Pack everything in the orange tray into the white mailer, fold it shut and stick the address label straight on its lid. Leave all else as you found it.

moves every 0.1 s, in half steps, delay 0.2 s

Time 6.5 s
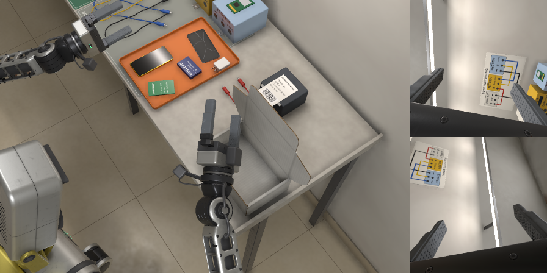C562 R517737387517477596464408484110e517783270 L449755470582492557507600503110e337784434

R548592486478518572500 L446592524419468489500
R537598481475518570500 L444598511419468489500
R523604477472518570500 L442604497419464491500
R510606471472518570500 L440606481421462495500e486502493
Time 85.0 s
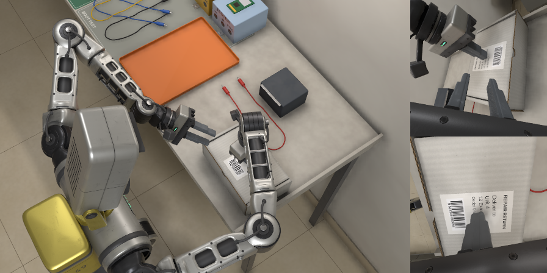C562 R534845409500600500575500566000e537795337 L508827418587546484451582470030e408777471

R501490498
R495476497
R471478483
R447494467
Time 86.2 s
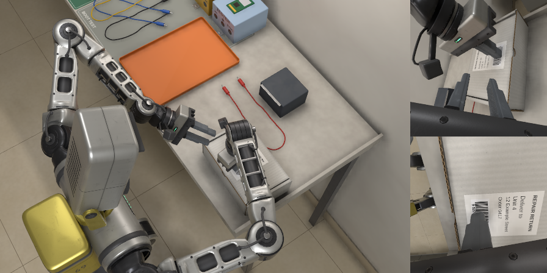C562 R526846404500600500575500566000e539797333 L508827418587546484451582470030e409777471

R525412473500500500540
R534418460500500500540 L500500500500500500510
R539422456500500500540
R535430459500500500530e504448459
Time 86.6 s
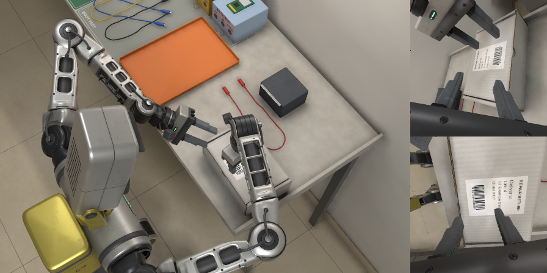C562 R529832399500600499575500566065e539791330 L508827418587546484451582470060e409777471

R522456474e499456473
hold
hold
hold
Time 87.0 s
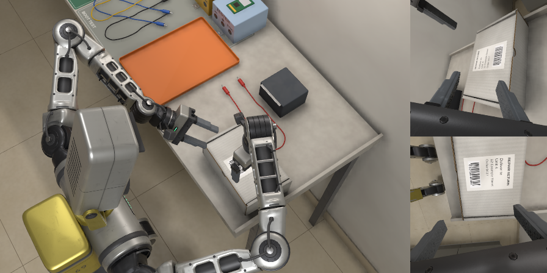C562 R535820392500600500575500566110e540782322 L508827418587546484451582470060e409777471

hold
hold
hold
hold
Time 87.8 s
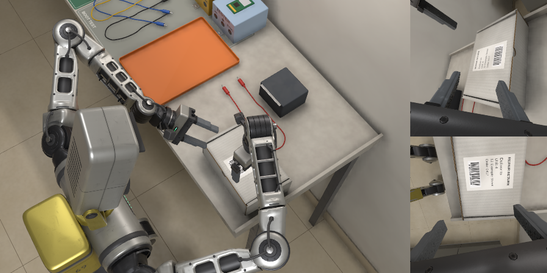C562 R535821392500600500575500566110e540782322 L508827418587546484451582470060e409777471

done
